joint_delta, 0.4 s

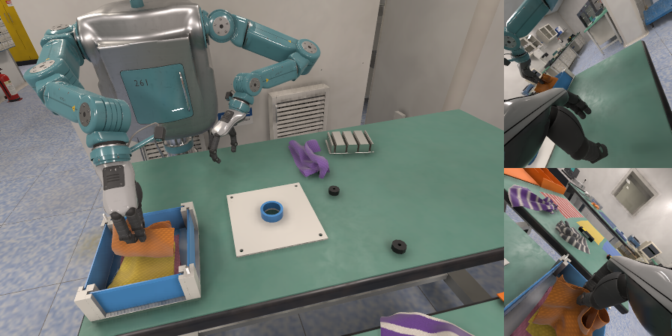R joints 91 -6 -81 37 49 -60 47, 710 1 123, 4 0 -100, 100 5 4, 0, tips 16 38 126, 19 53 126, 4 49 127. L joints 17 69 -36 141 46 -49 14, 345 185 42, 6 -7 -100, -65 76 -9, 63, tips 15 -8 124, 21 -85 125, 4 -86 125. Torso joints 266. Base. Camera 1102 175 503, -81 10 -57, 18 98 -8

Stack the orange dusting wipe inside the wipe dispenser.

R496505498508491509510501t501525490i501484494m501492495 L500500500500500500500501t500500501i500500501m500499500
